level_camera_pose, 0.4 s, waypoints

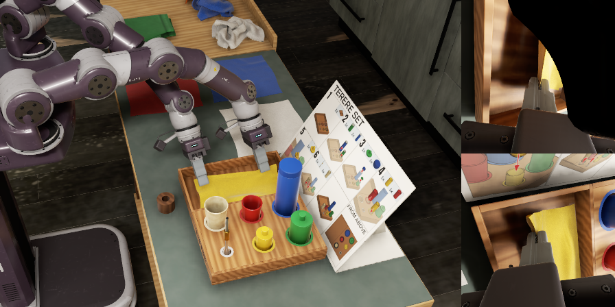R 117 1108 1128, 30 87 -39, 25 -47 -85, 2. L -53 1110 1073, 29 81 -51, 23 -58 -79, 2. Base. Camera 1158, 1 68 73, 100 -2 0
R529777532530587461525453415002 L487778518529581449523442421002 B500500500

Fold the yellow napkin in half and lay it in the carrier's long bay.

R528779535531587461525453415000 L486780521529581449523443421000
